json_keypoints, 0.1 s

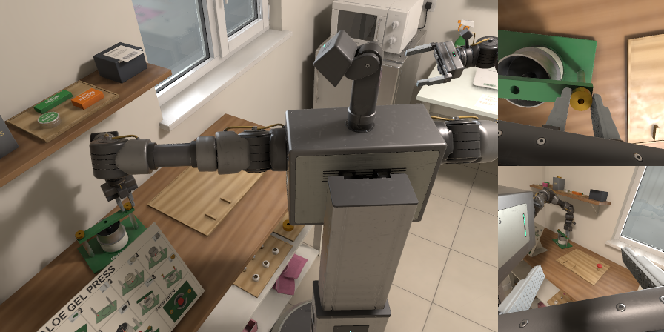R 374 -234 556, -4 99 -15, 92 10 38, 110. L 225 754 143, 0 0 -100, 58 -82 0, 29. Base. Camera -723 218 1156, 74 6 -66, 2 -100 -7
{"right": {"points": [379.0, -352.8, 574.5, 314.3, -240.5, 531.8, 434.0, -228.1, 580.8]}, "left": {"points": [224.3, 753.3, 262.5, 238.6, 733.7, 142.5, 210.6, 773.4, 142.5]}, "base": [0.0, 0.0, 0.000]}

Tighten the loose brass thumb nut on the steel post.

{"right": {"points": [379.0, -353.3, 574.3, 314.3, -241.0, 531.7, 434.0, -228.6, 580.7]}, "left": {"points": [223.9, 752.7, 262.4, 235.9, 736.3, 142.4, 212.4, 769.5, 142.5]}}
